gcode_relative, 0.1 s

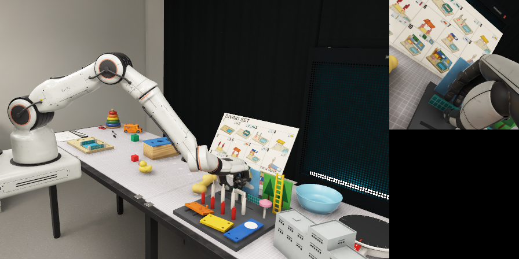R 659 -465 43, 40 -1 -92, 91 -3 40, 13, tips 22 50 176, 34 84 178, 9 84 177, -14 57 94, -31 56 84. Base. Camera -280 -1204 587, 67 70 -25, 73 -68 3

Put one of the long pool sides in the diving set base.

G91 G1 X0.0 Y0.0 Z0.0 A0.0 B0.0 C0.0 S8.6
M100 (thumb) 0.2 2.8 0.2
M100 (index) 0.0 -3.0 0.0
M100 (middle) 0.0 -2.0 0.5
